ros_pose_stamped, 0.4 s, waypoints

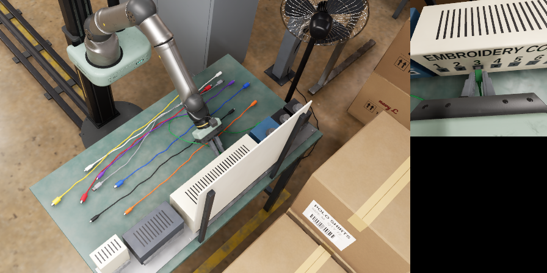R 738 35 962, 72 0 -69, 0 -100 0, 14. Camera 1180 -584 2336, -33 39 -86, 68 73 7
pose: {position: {x: 0.7380, y: 0.0351, z: 0.9618}, orientation: {x: 0.920, y: -0.001, z: 0.392, w: 0.001}}
gripper: {position: 0.0140}

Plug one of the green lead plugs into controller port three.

pose: {position: {x: 0.7515, y: 0.0360, z: 0.9617}, orientation: {x: 0.919, y: -0.001, z: 0.395, w: 0.000}}
gripper: {position: 0.0000}
